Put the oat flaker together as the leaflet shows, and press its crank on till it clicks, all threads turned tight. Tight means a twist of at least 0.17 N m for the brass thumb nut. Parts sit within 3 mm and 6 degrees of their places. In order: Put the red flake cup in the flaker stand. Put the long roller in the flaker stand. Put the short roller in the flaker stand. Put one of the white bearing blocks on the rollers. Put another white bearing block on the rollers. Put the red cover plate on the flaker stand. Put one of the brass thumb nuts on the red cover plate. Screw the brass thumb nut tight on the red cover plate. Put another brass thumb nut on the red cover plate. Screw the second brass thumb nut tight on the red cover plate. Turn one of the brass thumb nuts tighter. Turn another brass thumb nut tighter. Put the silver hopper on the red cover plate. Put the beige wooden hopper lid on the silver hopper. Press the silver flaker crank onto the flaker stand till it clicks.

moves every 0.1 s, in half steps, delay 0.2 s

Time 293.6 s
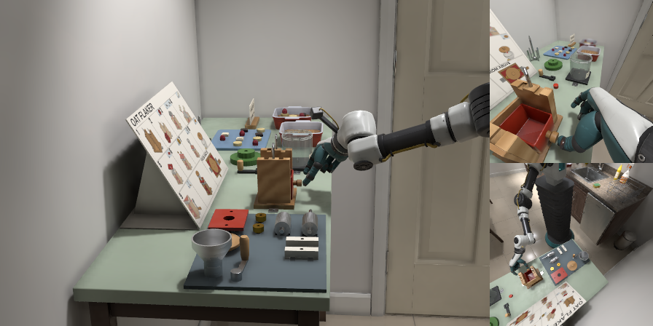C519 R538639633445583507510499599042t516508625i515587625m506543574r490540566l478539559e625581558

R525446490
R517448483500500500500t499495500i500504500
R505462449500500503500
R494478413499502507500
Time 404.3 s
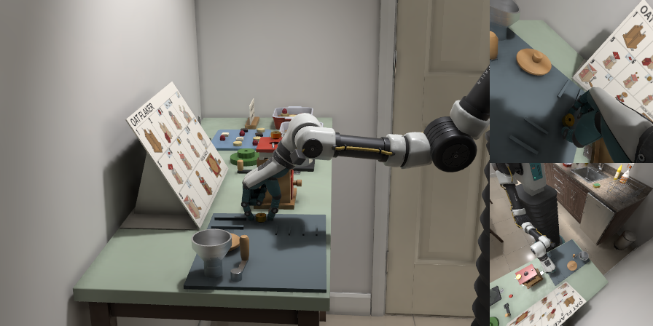C519 R505648590499600500400499506015t515525624i515568625m506543574r490540566l479539560e609605579

Rt500504500i500494500
Rt501502499i501496499
Rt501509498i502490497m500500498r500501498l500500498
Rt501516495i502485494m500500497r500500497
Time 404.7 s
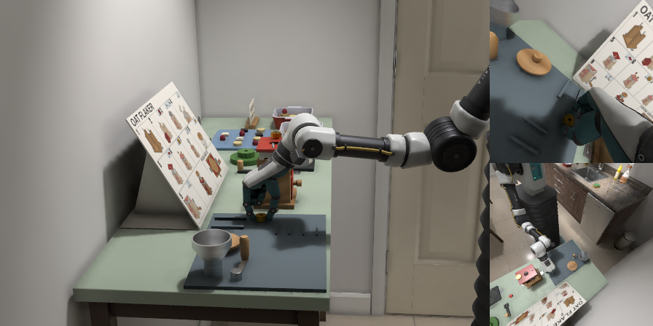C519 R505648589499600500400499506011t515527624i515564626m506543574r490540566l479539560e609605579

Rt501517495i502485495m500500497r500500497l501500497
Rt501518495i502484495m500500497r500500497
Rm500500497r500500497l501501497
Rm500500497r500500497
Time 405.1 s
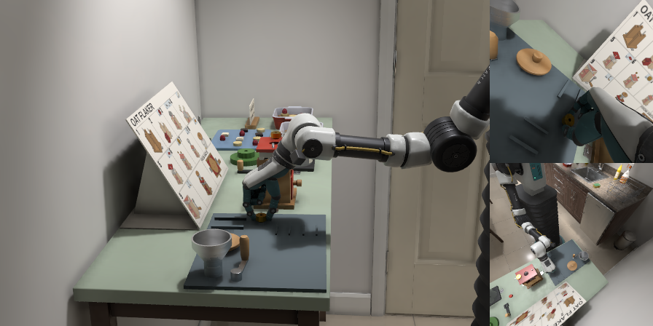C519 R505648590499600500400499506009t515529624i515563625m506544571r490540563l479539557e609605579

Rt501516495m500500497r500500497l500500498
Ri503483494m500500497r500501497l500500498
hold
R503482497m500500497r500501498l500501498
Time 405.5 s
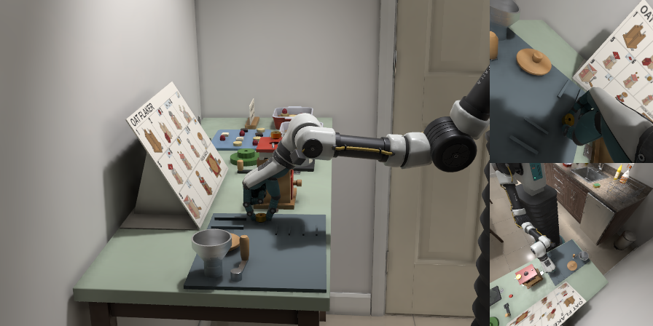C519 R505648590499600500400499506009t516529624i515563625m506544567r490540559l479540554e609605579

R503460497
R501430498
R502404501500498500500t500516495m500501498r499501499l500501499
R503392505500488500500
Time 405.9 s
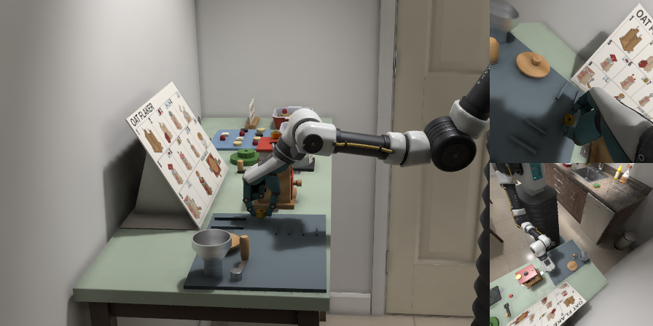C519 R505643589499600500400499506009t516529624i515563625m507544564r490541557l479540552e609605580

R507396514500474500500
R510410522501464498500r500501499
R512424526501460498500
R510432525500458500500
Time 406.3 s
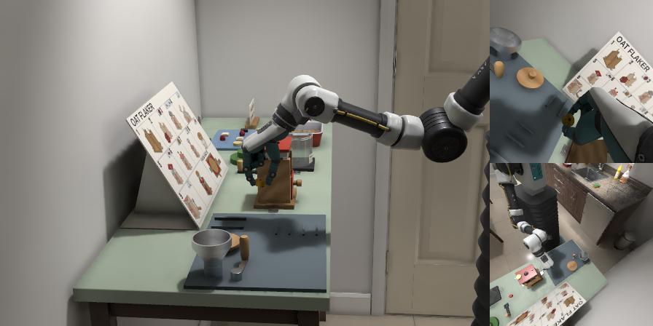C519 R506624591499600501400499495009t515529624i515563625m507545563r490542556l478541551e606602586

R510442525498458499500
R510448525498458499500
R510452525500458500500
R511456523499458502500
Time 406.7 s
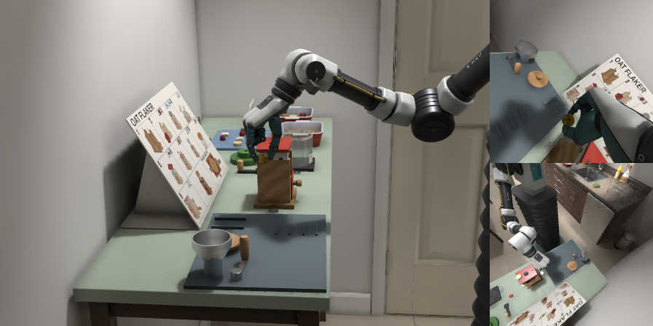C519 R508612597500600501405500467009t515529624i515563625m507545563r490542556l478541551e604594600

R510460525499458502500
R510466525498458499500
R510470525498458499500
R511476523500460500500
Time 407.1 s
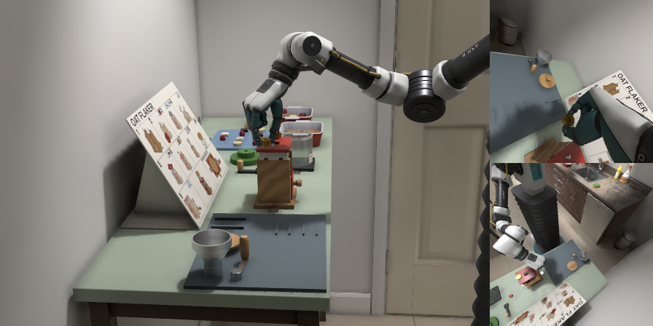C519 R509605602499600501419500442009t515529624i515563625m507545563r490542556l478541551e603585610

R511482523500460500500
R511486523500458500500
R510488525500458500500
R510494525500460500500
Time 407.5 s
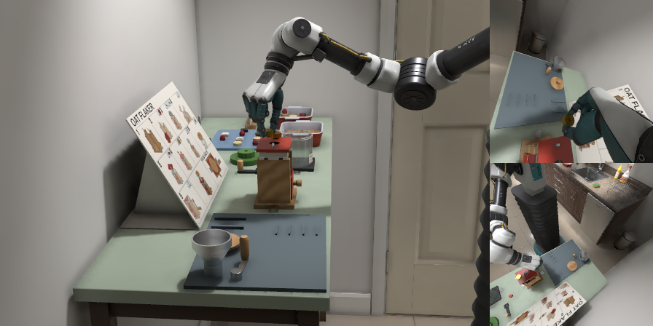C519 R511601607499600500438500421009t515529624i515563625m507545563r490542556l478541551e599578613

R511500523500460500500
R511506523500460500500
R511512523500460500500
R510518519500464500500
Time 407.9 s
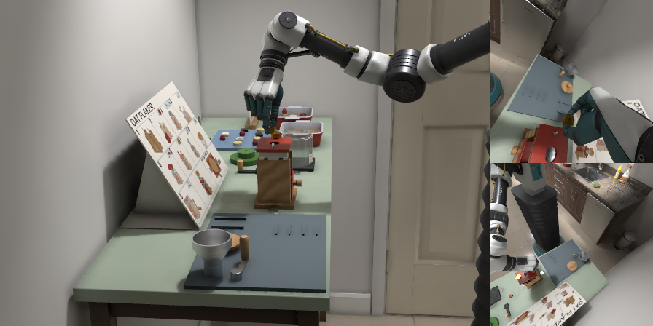C519 R513601612499600500462499407009t515529624i515563625m507545563r490542556l478541551e593573612

R508520515503470500500
R508514509503480500500
R506506502
R506498500500498500500
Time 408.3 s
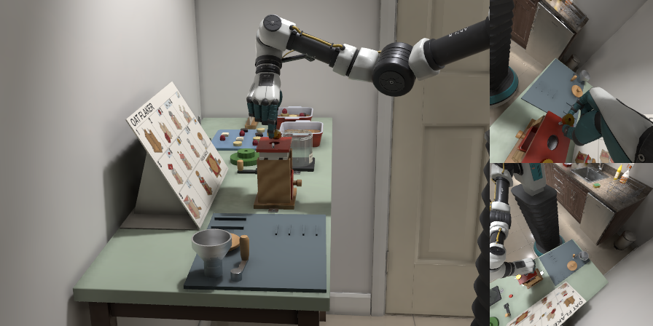C519 R514606617500600500486500401009t515529624i515563625m507545563r490542556l478541551e585568607

hold
hold
hold
hold
R504496495
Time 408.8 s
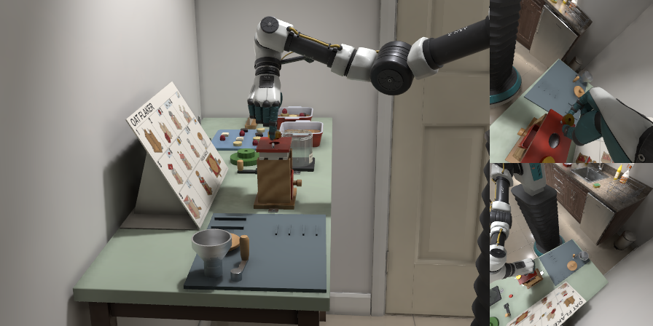C519 R514606617500600500487500401009t515529624i515563625m507545563r490542556l478541551e585567607

hold
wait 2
R504506495
R505514494501500498500
R505518494
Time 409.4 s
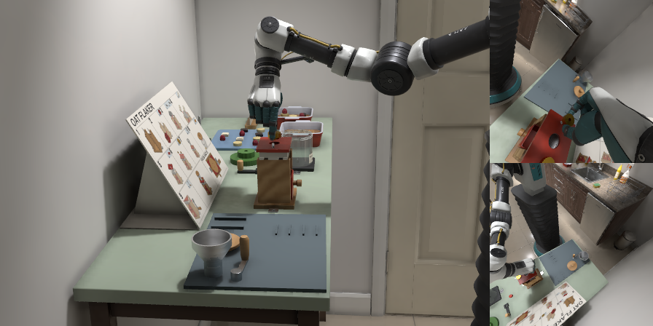C519 R514606617500600500487500401009t515529624i515563625m507545563r490542556l478541551e585568607

R504514495
R503508497
hold
hold
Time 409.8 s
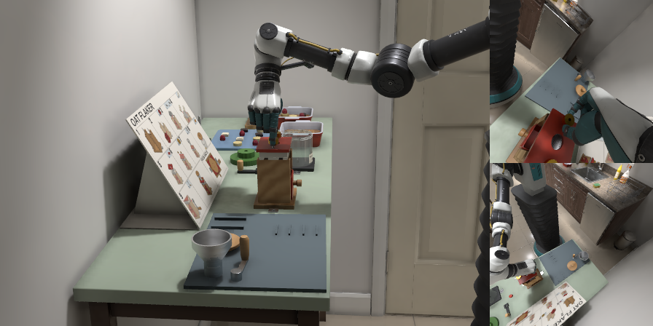C519 R514610616501600500487500401009t515529624i515563625m507545563r490542556l478541551e585569606

hold
R505494497
hold
hold
R504496498
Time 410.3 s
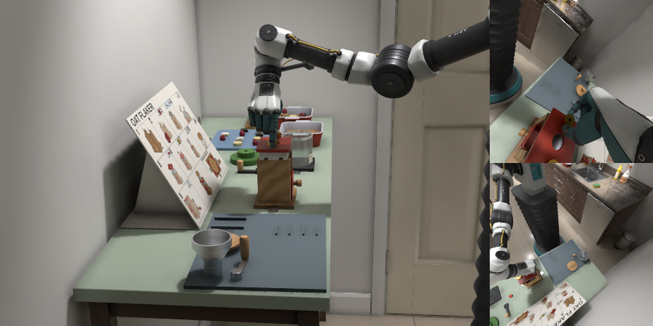C519 R514610616500600500487500401009t515529624i515562625m507545563r490542556l478541551e585569606

R504498498502518501500
R504498501502552501500
R504498501502578501500
R506498500500592500500
R504498498500598500500
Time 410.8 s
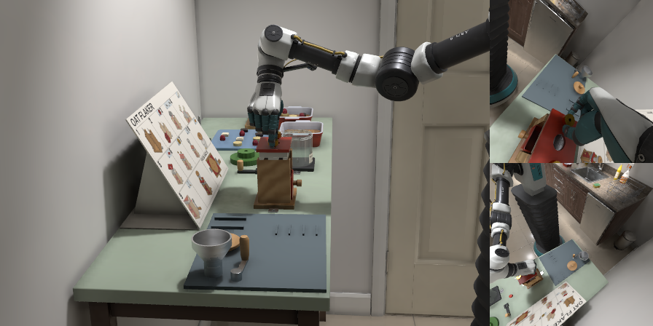C519 R514611616500600501473501404009t514529624i516563625m507545563r490542556l478541551e590572609

R504498498499598502500
R504498498500598503500t504516495
R504498498502600501500
R503498497500602500500
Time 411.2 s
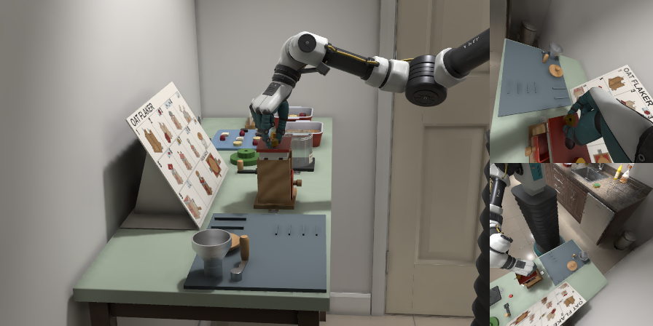C519 R515611616501600500421501438009t513530624i515563625m507545563r490543556l478541551e609578620

R503498497500604500500
R504498498500610500500
R504496498503616500500
R503496497501618498500
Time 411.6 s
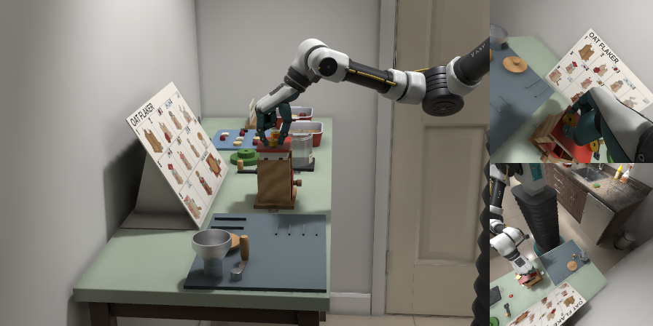C519 R515611616500600500400500501009t514530624i515564625m507545563r490542556l478541551e615586617

R503498497501616498500
R503498497501618498500
R503496497501618498500
R503496497501618498500
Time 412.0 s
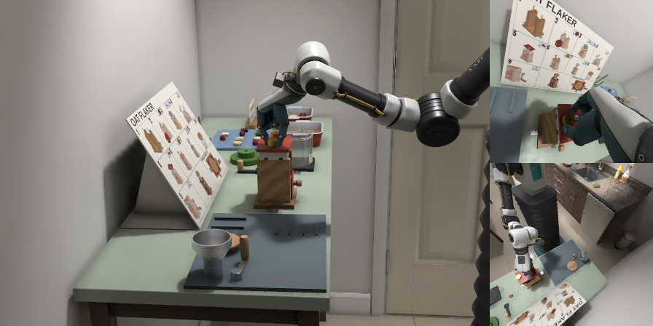C519 R515611617500600499429501571009t515530624i515563625m507545563r490543556l478541551e605597595

R504496495503610497500t502511497i502487496
R504496495503574497500t500504499i500496499
R503496497501526498500t500499500i500501500
R503498497500464500500t500497500i500503500
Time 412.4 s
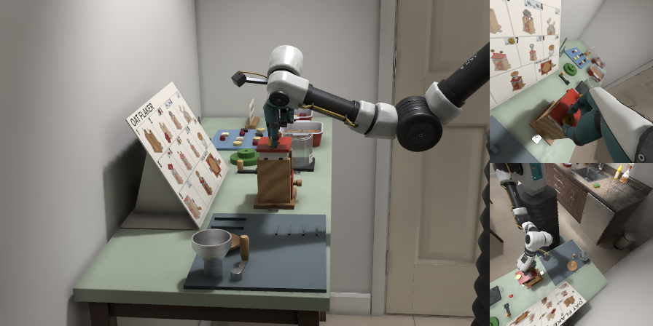C519 R515611617499600499499501600009t515530624i516563625m507545563r490543556l478541551e589592579

R504498498500420500500t500497500
R504496498500396500500t500498500
R504494498500388500500i500501500m500500502r500499501l500499501
R501496498500388500500i500501500m500499506r500497503l501498503
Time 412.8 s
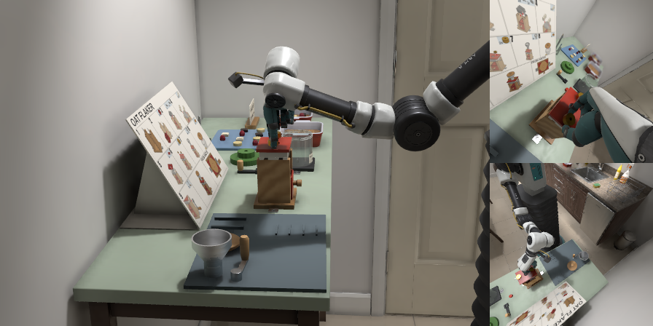C519 R515611616500600500487500599013t515527624i515567625m507545563r490543556l478541551e592594580

R501496498500388500500l501498503
R500496497500390500500t500499500m500499505r500498503
R503494497499388502500m500500504r500500505l500500502
R503496497497390500500m500500504r500501503l500501504
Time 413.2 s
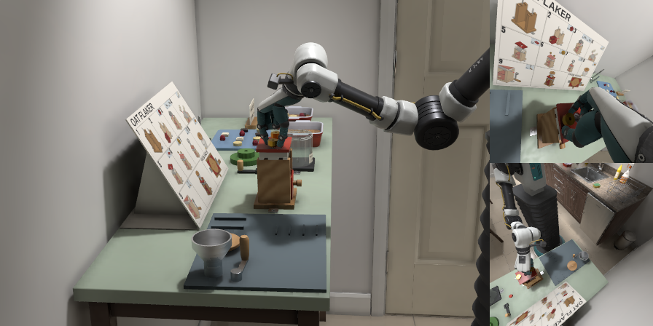C519 R515611617501600500423501564014t515526624i515568625m507544568r490540559l479539553e606596597

R503496497497390500500r500500503l500500503
R500496497497394500500m500500502r500500502l500500503
R500494500499400502500r500500502
R500494500499402502500
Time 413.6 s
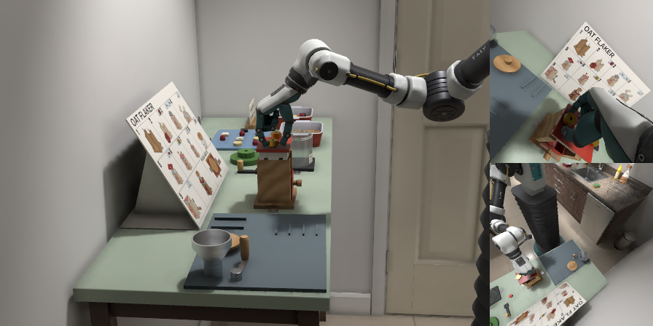C519 R515611616501600501400501493015t515526624i515568625m507543572r490540563l478540557e615585618

R500494500497404500500r500501501
R498496499497402500500t500503501i500495500m500500501r500500501l501500501
R498496499500402500500r500500501
R501496496500410500500t500504500i500495500
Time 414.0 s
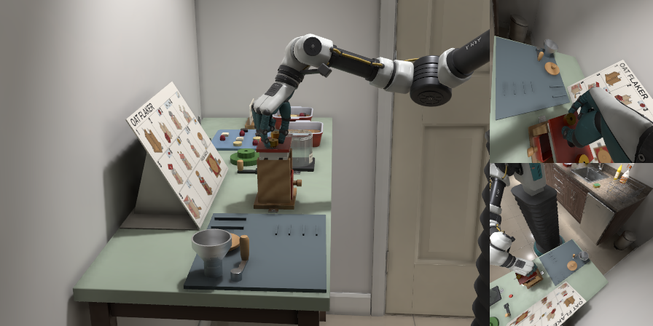C519 R515611617500600501426501433015t515526624i515568625m507543573r490540565l478539559e607578619

R504494495500442500500t500505500i500500499
R505496497500490500500t500502499i500496499
R504496501502542501500t500510497i501491497m500500499r500500499l500500499
R504496501502580501500t501516495i502485496m500500497r500500497l500500497
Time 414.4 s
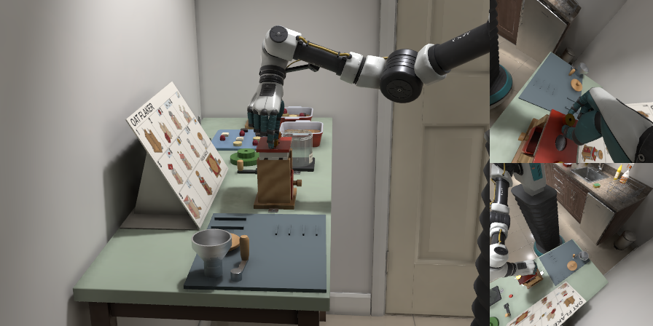C519 R514611616500600500475500403012t515528625i515565625m507543574r490540566l479539560e590572610

R506496500500596500500t501517495i502484495
R503496497500598500500t503516495i503482494m500500497r500500497l501500497
R503496497500598500500m500500497r500500497
R503494497502598501500m500500497r500500497l501501498
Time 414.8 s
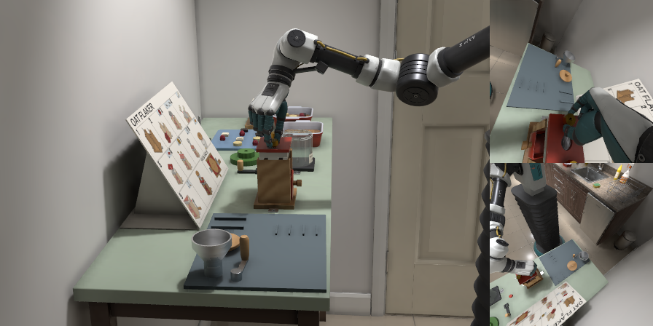C519 R515611617500600501437501422008t513531624i515564625m507543572r490540563l479539557e603577617

R503496497502600501500i503483495m500500497r500500497l500500498
R503496497502606501500
R503494497502612501500m500500497r500501497l500500498
R503496497502614501500
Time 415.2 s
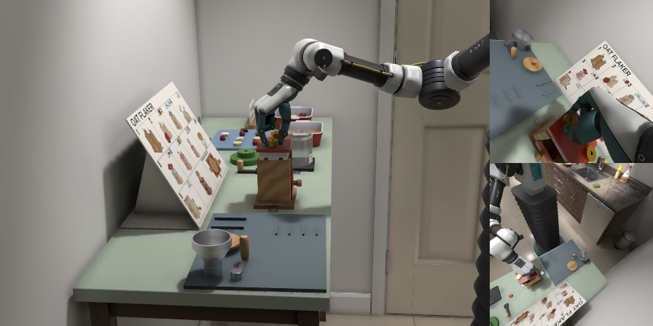C519 R515611616501600500403501477008t513531624i516564625m507543568r490540560l479540554e615582620

R501496498502614501500t504515496i501482494m500500497l500501498
R501496498503614500500
R503494497501612498500m500501498r499501499l500501499
R503496497501614498500
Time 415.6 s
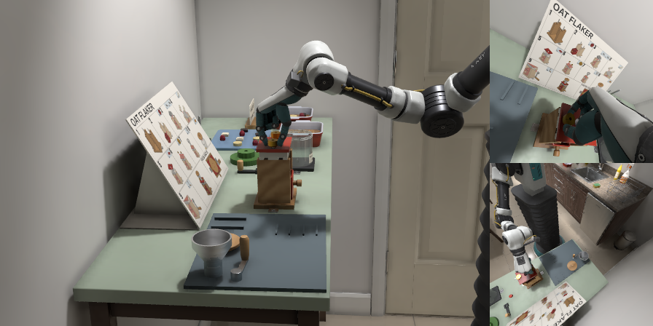C519 R515611617500600499413500550008t514531624i516564625m507543565r491541557l479540552e610595603

R504496498501612498500
R504494498501612498500r500502499
R504494495503594500500
R504494495504554498500
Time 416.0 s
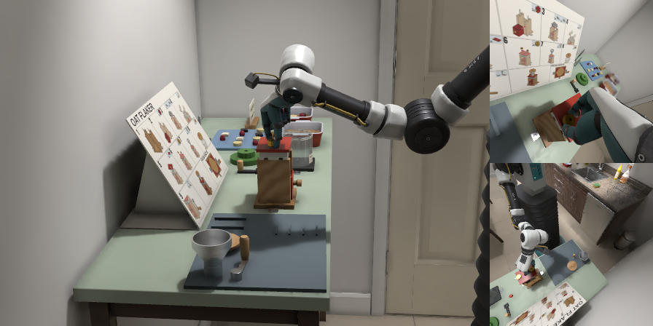C519 R515611617500600499480501598009t515530624i515563625m507544563r490542556l478541551e591593580

hold
hold
hold
Rt502513496i502487496
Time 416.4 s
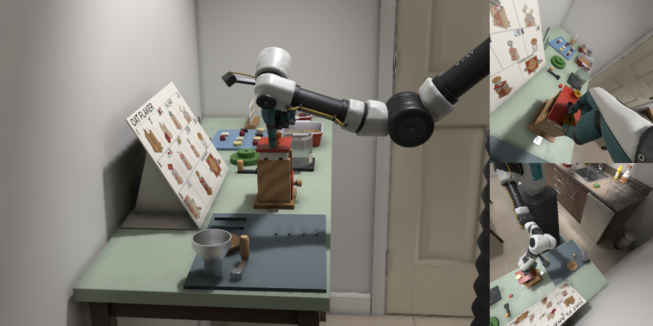C519 R515611616500600500514500599009t515530624i515563625m507544563r490543556l478541551e586589577

R503496497500492500500t501505499i501495499
R503496497499456502500t500499500i500501500
R501496498499418502500t500497500i500503500
R503496500500394500500t499496500i500503500
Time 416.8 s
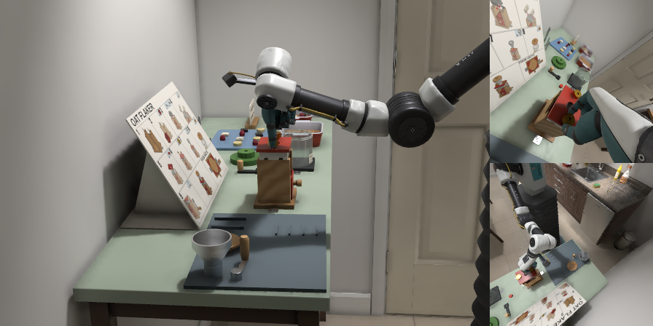C519 R515611616500600500504500600010t516530624i515565626m507544563r490543556l478541551e588591578

R503496500500388500500
R501496498500388500500m500500501r500499501l500500501
R501496498499388502500t500499500m500499505r500498504l500500503
R503496497499390502500m500500506l500499503
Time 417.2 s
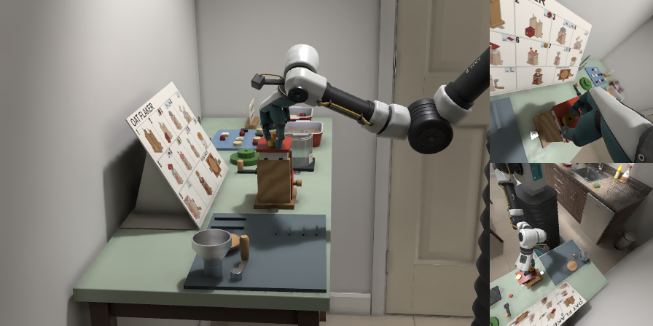C519 R515611617501600500436500577015t515526624i515568626m507544563r490543556l478541551e603597592

R503494497499390502500m499500506r500499506l501498505
R501494496499388502500m499500505l500499503
R500494497497390500500m500500505r500499504l500500503
R501496498497396500500m500500503r500499503l500500502
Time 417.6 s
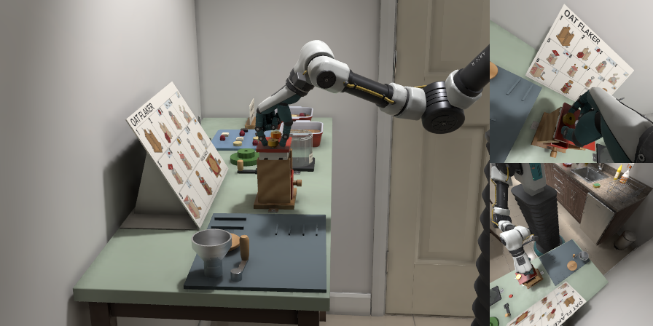C519 R515611616501600501402501521016t515526624i515569626m506544570r490541562l478540556e613592609

R500494500497400500500m500500502r500500502
R500496500499404502500l501500501
R498494499499404502500r500500501l501500501
R500496497499402502500t500505500i500494500
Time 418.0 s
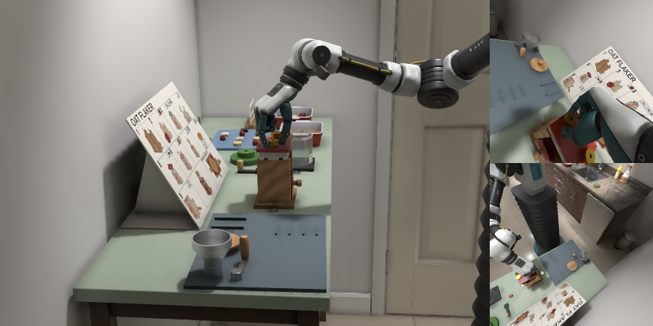C519 R515611617501600501416501446015t515526624i515569626m506543574r490540565l478540559e611579621

R501496498500400500500
R503496497500410500500i500493500
R501496496500444500500t500501500i501495499
R503496497500488500500t500508498i502490497m500500499r500500499l500500499
